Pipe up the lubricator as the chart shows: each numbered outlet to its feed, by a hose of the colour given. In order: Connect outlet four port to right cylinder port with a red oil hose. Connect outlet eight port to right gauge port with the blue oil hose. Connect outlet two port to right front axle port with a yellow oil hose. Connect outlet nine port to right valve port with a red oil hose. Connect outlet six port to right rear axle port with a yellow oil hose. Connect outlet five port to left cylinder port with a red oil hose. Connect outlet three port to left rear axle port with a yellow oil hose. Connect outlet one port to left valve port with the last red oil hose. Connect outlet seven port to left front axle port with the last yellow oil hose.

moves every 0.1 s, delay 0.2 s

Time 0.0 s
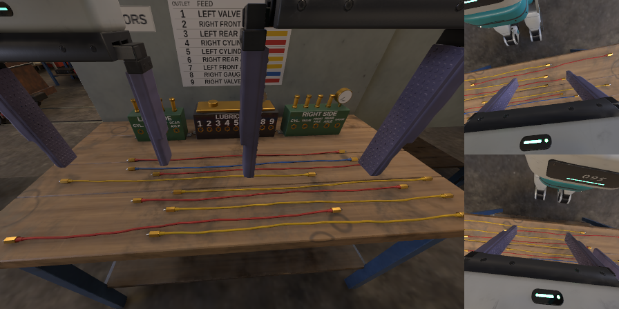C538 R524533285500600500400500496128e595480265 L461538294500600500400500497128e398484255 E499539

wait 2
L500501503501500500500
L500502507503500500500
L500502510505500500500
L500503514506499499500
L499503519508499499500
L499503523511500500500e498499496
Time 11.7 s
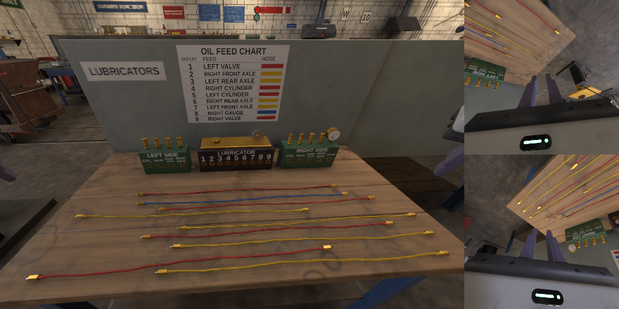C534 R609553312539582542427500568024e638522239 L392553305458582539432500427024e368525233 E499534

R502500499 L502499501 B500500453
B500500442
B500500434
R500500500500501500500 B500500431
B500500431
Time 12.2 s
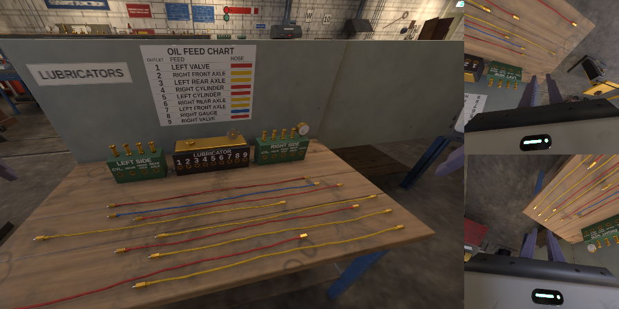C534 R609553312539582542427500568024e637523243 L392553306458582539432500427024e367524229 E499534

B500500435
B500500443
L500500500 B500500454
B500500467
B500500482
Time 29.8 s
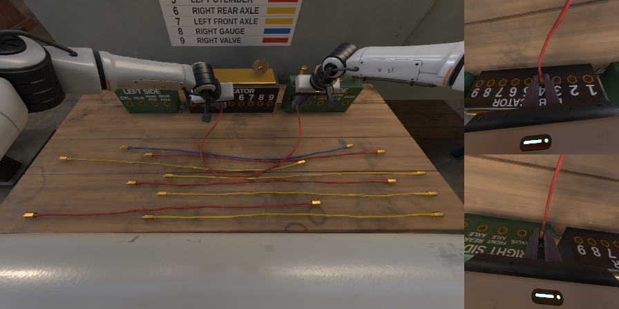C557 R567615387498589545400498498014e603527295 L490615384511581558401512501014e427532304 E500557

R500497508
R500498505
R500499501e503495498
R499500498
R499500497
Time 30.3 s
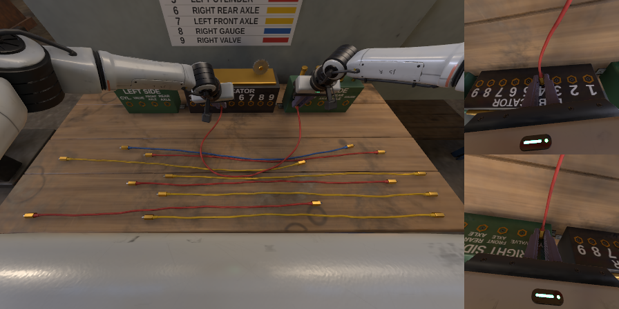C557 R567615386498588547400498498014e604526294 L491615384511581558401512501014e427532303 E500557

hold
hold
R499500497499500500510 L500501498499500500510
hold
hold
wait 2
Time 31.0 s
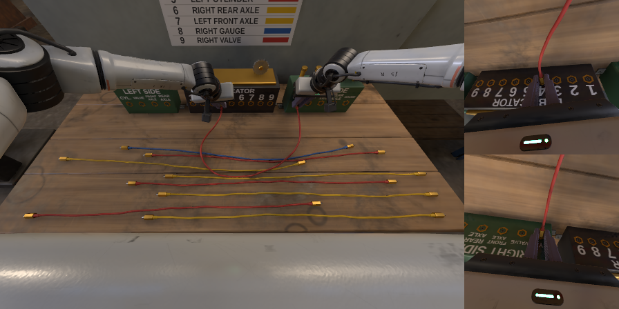C557 R567615386498587549400498498018e604526294 L491615384511581558401512501014e427532303 E500557

hold
hold
hold
R501488494 L499489492
R502476487 L496478484
R506467482501501500500 L486469480
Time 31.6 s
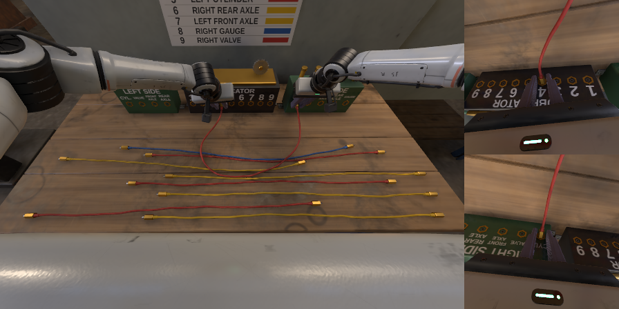C557 R567615385498588548400498498024e606524293 L491615383511581557401512501024e426531303 E500557

R511467480500503500500 L476468480500498501500e473474490
R516477482500507499500 L468477483499492501500e475478489
R519489484500512499500 L463489485499486501500
R519497486500514499500 L462497487498483501500
R517499488501514499500 L464500488498482501500
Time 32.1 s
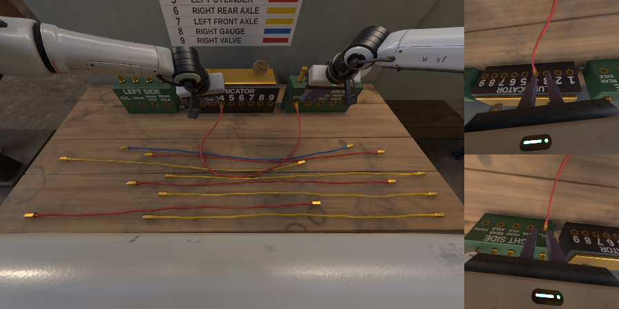C557 R573600376502587549400499506024e614517285 L479600373506581558401512493024e413520298 E500557

R516501488501514499500 L465501488498482502500
R517502487500515499500 L465502487499482502500
R517502486500515499500e506507496 L466502487499482502500
R517501486501515499500 L466502487499482501500
R517502486501515499500 L466501487498482501500
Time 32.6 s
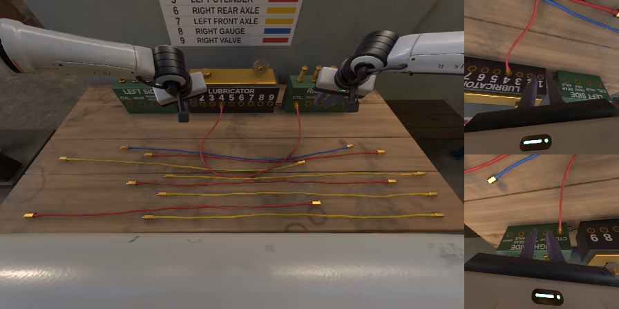C557 R583600368517586548406500533024e617517282 L460600365485582555409509461024e408519295 E500557

R517501487501515499500 L466501486498482502500
R517501486501515499500 L467501486499482502500
R518501486500516499500 L467501486499482501500
R517501486500516498500 L466501486498482501500e493496495
R516502486501515498500 L466501486498482502500e494498496
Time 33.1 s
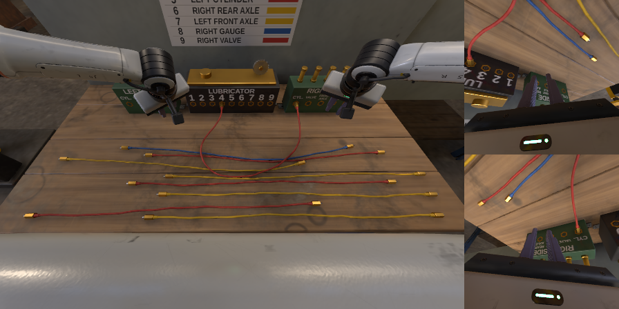C557 R592600361531585543419500559024e619518280 L441601358466583544427507432024e403519293 E500557

R516502485501515499500 L467500486499482502500e493502496
R517501485500515499500 L468501485499482501500e492502495
R516501486500515499500 L468501485499482501500
R516501486501515499500 L467501486499482502500
R515503486501514499500 L467502486498482502500
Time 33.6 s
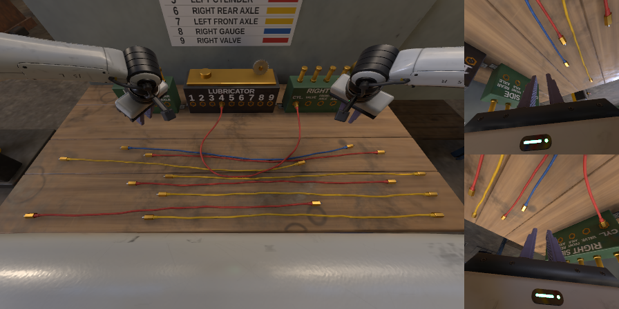C557 R601601353544584532440501580024e620518280 L423601350452583528454504411024e398519289 E500557

R514504487500513499500 L468502485498483501500
R514506487500513499500 L469505485499483501500
R514509487501513499500 L472510486499484501500
R512517489501511499500 L480518490499488501500
R509524492500508499500 L488524495500493501500
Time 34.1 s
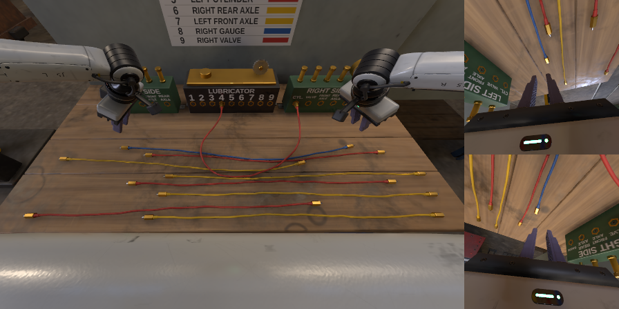C557 R609603346552583522460501592024e620520279 L407603342445583510483501401024e394520287 E500557

R504526496 L495526498
R501524499500501500500e499517504 L499523499
R500514500 L500514500
L501504501500500500500
R499500500
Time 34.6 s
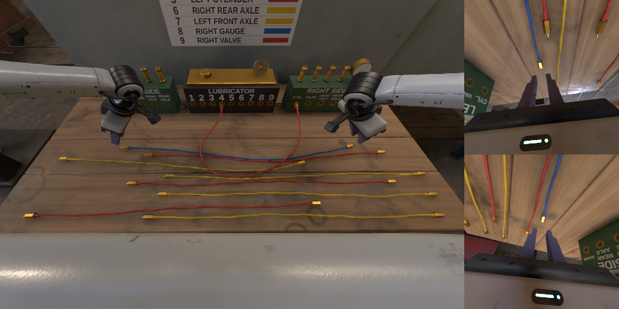C557 R613615343555582516472501596024e620527281 L401615339443582503495500400024e394527288 E500557

hold
L500500500
hold
R499505500500501500500 L500505499500499500500
R499514500500503500500 L500514499500496500500
R499519500500504500500 L500519499500495500500
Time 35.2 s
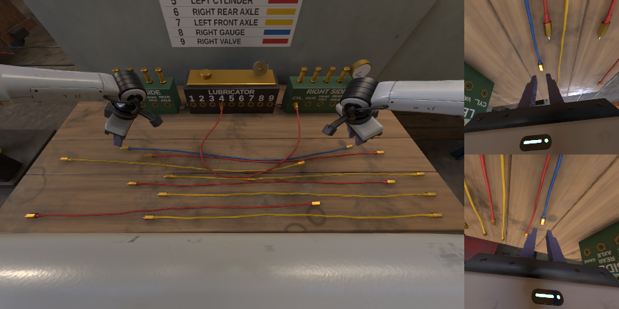C557 R613617343555582516472500596024e620528282 L401617339443582503496500400024e395528288 E500557

R499518500 L500519500
R499516499 L500516500
R500514499 L500513500
R501510500 L500510499
R500505500 L500505500
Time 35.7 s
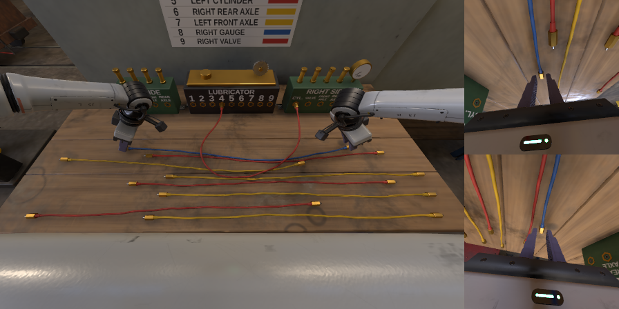C557 R612626342556582513476500597024e617533285 L401626339443582500500500400024e397533290 E500557

hold
hold
hold
R500500500500500500476 L500500500500500500476
hold
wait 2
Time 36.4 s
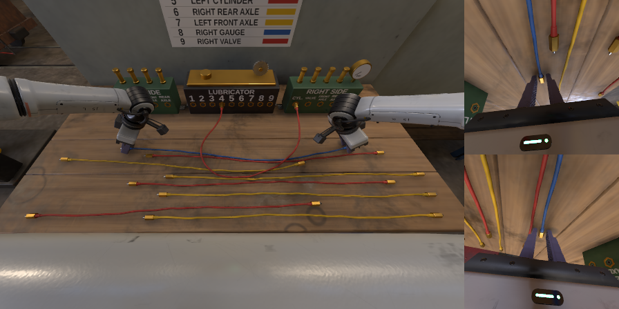C557 R612628342556582514476500597024e617534285 L401628339443582500500500400024e398534291 E500557

hold
hold
hold
hold
R498486500 L502487500
R496472501500499500500 L505472500500501500500
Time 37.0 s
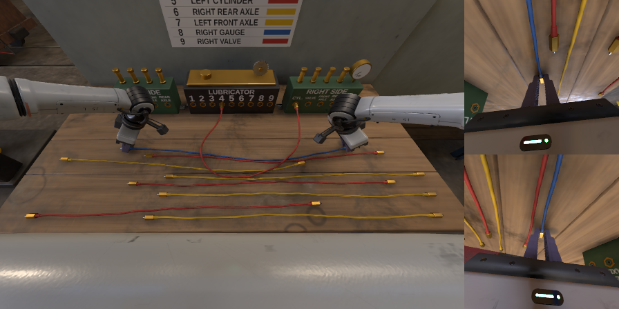C557 R612628342556582514476500597014e617534285 L401628339443582500500500400014e398534291 E500557

R497460501500496501500 L509460501500504500500
R500456502500493500500 L514456502500508500500
R511461505500490500500 L527461506500512500500
R522471508500488500500 L539470509499514500500e514482507
R529478510500486500500e518491473 L546476510499515501500e522484512
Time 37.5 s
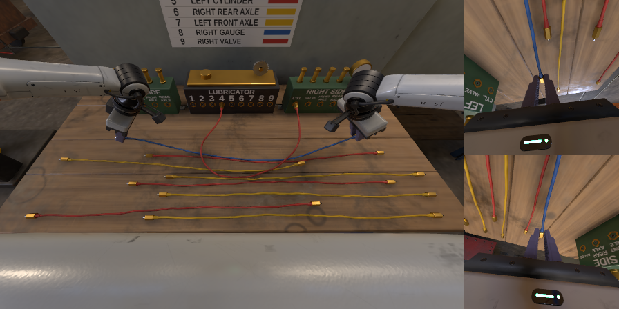C557 R613608344554582520466500594014e623525278 L409609340444582507488501401014e396524289 E500557

R531481510500485499500 L548480510500516500500
R525485512499484498500 L546485510501515499500
R517491512499484498500 L544490510501514498500
R510495512499485498500 L545493511502515497500
R506498511499486498500 L548496511502516496500
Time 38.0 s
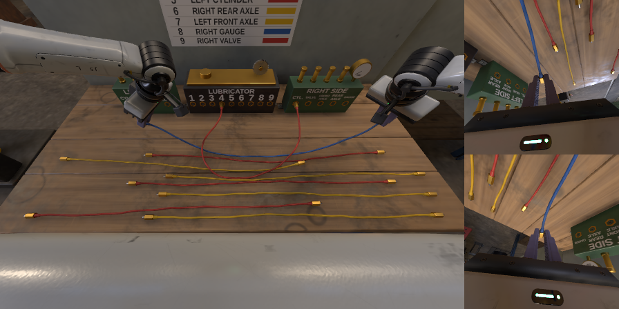C557 R626599349548582532443501582014e630522267 L431598345447582522463501407014e405518294 E500557

R503499510500487498500 L549500512503516496500
R500501509500488499500 L550503512503517495500
R498502509499488499500 L550504512503517494500
R498503509499487498500 L550505512504517494500
R497503509499487498500 L550506511504517494500
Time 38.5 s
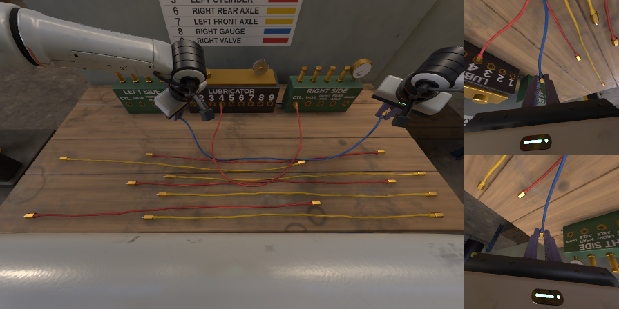C557 R628598355541581542424504565014e633523262 L458597352463584540437509423014e416517299 E500557

R497504509499487498500e502507496 L550506511504517494500e515504505
R495504509499486498500 L549506511504517493500e514503504
R495505510499486498500 L549506510504517493500e513507504
R494505510499486498500 L550505510504517494500
R494506509499487498500 L550505510504517494500
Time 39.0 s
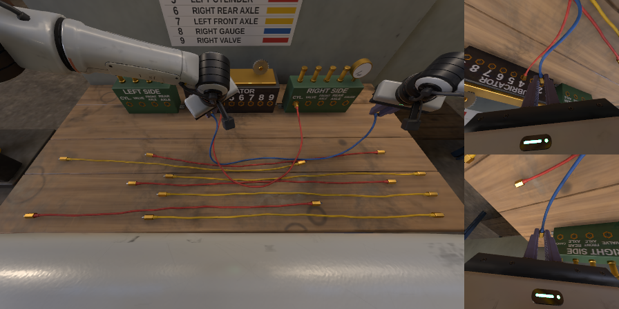C557 R626600360532580550410509543014e634525260 L485601359487583554418522448014e425520302 E500557

R495506509499488498500 L550505510503517494500
R495505509499488498500 L550504510503517494500
R495505509499489498500 L550505509504517493500
R495506509499490499500 L549506509504516493500
R495508511499488499500 L541508511503514495500
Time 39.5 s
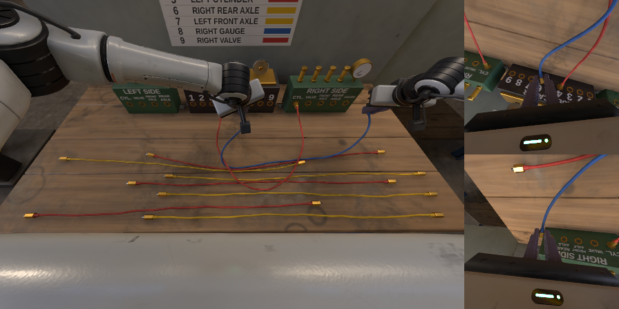C557 R623603365523580555403514520014e633526261 L513603364514580559408533478014e434526304 E500557

R494512513499487498500 L532512513503511496500
R495517517500490498500 L519516515502506497500
R496520519500493499500 L508520517501503498500
R499518519 L502518519
R500514518 L500514518
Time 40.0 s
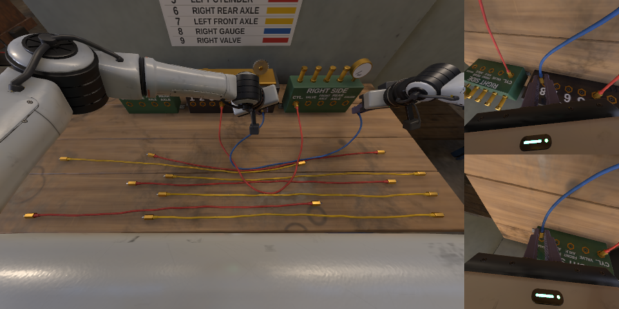C557 R620610373514581558401517500014e631527266 L531610371532575558409540498014e443534305 E500557

R500507516 L499507516
R500502514 L499502515
R499499509 L500499509
hold
R501500500
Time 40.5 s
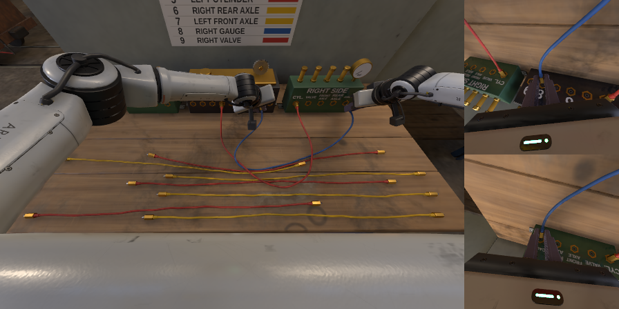C557 R619615382512581558401517498014e625530275 L531615380533575558409541499014e448540304 E500557

L499500500
hold
hold
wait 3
R500500502 L500500503
R500500503 L500500505500499500500
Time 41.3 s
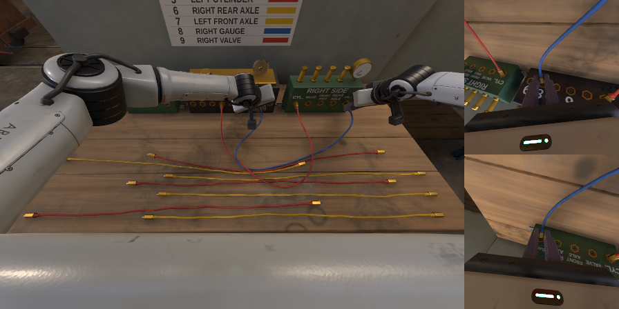C557 R620615382513581558401517498014e625530276 L531615380533575558409541499014e448540304 E500557

R500500504 L501500505
R500500505 L501500505
R500499506 L500500506
R500499506500500499500 L499500506
R500499507 L499499507500499500500
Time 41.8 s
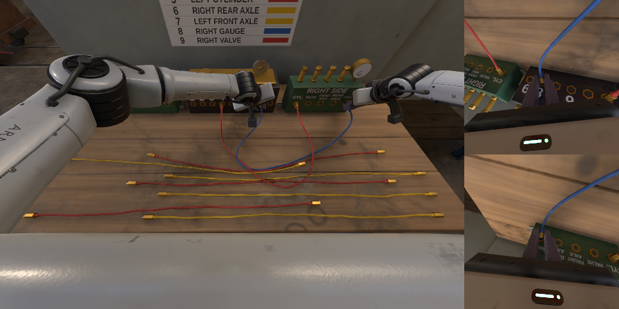C557 R620615384513581558401517498014e624531277 L531615383532575558409541498014e450540304 E500557

R500499509 L499499509
R500498510 L499499511
R500498512 L499499512
R500498514 L498498514
R500498515 L498498515
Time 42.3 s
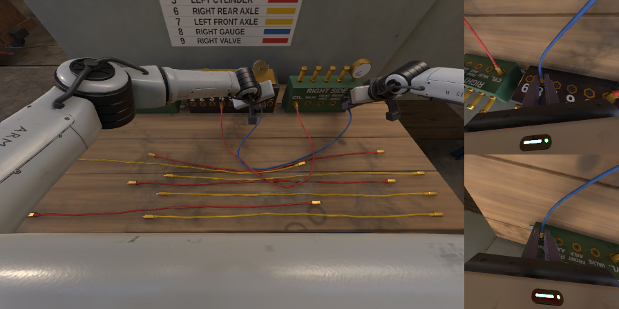C557 R620615386513582556402517498014e622531280 L531615385532576557409541497014e452541305 E500557

R500498514 L498498515
R500497510503499500500
hold
hold
R500498507 L498498508
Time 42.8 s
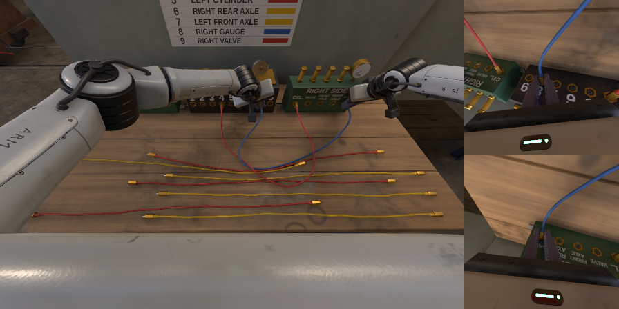C557 R620615387513582555402517498014e621532282 L531615386532576556409541497014e453542305 E500557

R500499504 L499499505
R500500501e502495497 L499500501
R500500498e503495496 L499500498
R500500497e503499497 L499501498
hold
